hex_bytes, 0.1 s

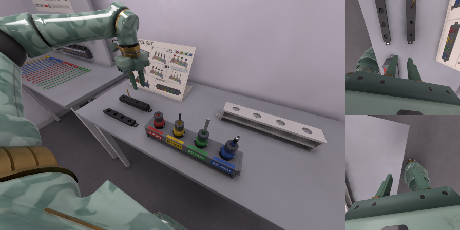R 460 259 -78, 0 100 0, -9 0 -100, 55. L -143 262 434, 1 100 0, 71 0 71, 26. Base. Head 28 46. Camera 1312, 0 72 70, 100 0 0

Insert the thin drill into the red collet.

8008008008008008007FA9268078478058047BDC2D800800800800800
